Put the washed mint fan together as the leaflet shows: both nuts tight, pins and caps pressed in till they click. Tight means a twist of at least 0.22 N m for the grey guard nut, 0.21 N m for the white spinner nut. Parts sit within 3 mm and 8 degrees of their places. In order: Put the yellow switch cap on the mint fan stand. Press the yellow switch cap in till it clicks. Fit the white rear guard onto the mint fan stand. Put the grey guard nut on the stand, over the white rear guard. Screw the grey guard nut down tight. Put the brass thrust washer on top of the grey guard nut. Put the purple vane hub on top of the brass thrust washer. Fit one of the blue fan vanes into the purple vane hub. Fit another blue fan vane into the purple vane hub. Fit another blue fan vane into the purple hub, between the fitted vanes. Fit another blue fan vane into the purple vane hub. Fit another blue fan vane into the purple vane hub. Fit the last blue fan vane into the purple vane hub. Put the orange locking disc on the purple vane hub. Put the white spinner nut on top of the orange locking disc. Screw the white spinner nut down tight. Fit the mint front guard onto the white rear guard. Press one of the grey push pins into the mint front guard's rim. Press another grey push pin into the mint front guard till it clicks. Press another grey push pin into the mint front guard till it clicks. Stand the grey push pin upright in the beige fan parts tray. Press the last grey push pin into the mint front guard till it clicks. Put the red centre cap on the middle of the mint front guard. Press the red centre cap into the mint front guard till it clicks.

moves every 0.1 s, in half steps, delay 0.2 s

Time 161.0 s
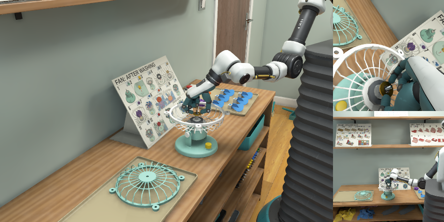C524 R528621513498600499400498502014t517526607i517566609m506545564r490542557l478541552e623586551

R502502498
hold
hold
hold
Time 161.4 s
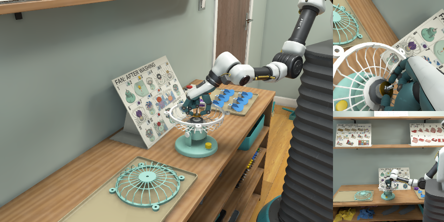C524 R528622513498600499400498502014t517526607i517566609m506545564r490542557l478541552e623586551

hold
R502496500
R502496502
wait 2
R504504501
R504510501
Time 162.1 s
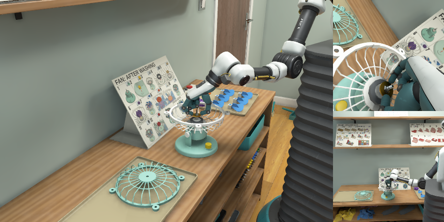C524 R527622513498600499400498502014t517526607i517566609m506545564r490542557l478541552e623586552

R504516501
R502514500
R502508500
hold
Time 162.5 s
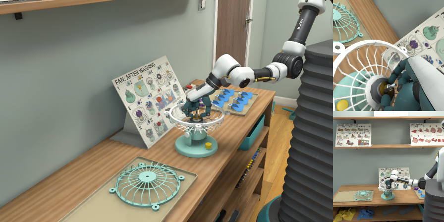C524 R528625513498600499400498502014t517526607i517566609m506545564r490542557l478541552e623586552

R504498501
hold
Rt499502499i501495497
Rt499501500i500498499
Rt500499500i500501500
